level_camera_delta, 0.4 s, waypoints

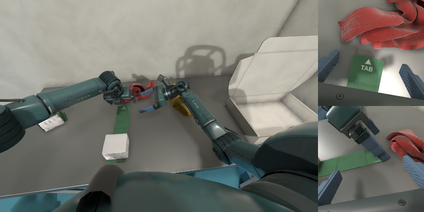R -83 450 461, -92 38 -4, -4 1 100, 110. L -189 467 482, -4 90 43, 100 0 9, 108. Base. Camera 1314, 0 72 69, 100 0 0

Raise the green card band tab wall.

R491501500500500500460 L498521503500500500475 B500500500
